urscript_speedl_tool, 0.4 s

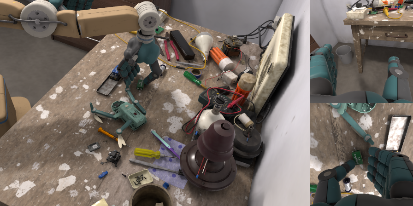R 23 730 820, -2 100 1, -92 -2 38, 36, tips 0 -32 179, 43 31 183, 14 31 183, -14 31 183, -43 31 183. L -312 812 1392, 92 36 -15, -18 3 -98, 156, tips 0 97 180, 43 -93 183, 14 -93 183, -14 -93 183, -43 -93 183. Camera 1527, 8 73 68, 99 -11 0

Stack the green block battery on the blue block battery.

speedl(in_tool([0.003, 0.000, 0.000, -0.02, -0.01, 0.00]), a=5) # right
rq_move(164) # right
set_thumb([0.000, -0.022, -0.001]) # right
set_index([0.000, 0.022, 0.000]) # right
set_middle([0.000, 0.022, 0.000]) # right
set_ring([0.000, 0.022, 0.000]) # right
set_little([0.000, 0.022, 0.000]) # right
speedl(in_tool([0.000, 0.000, 0.000, 0.00, 0.00, 0.00]), a=5) # left
rq_move(0) # left
set_thumb([0.000, 0.000, 0.000]) # left
set_index([0.000, 0.000, 0.000]) # left
set_middle([0.000, 0.000, 0.000]) # left
set_ring([0.000, 0.000, 0.000]) # left
set_little([0.000, 0.000, 0.000]) # left
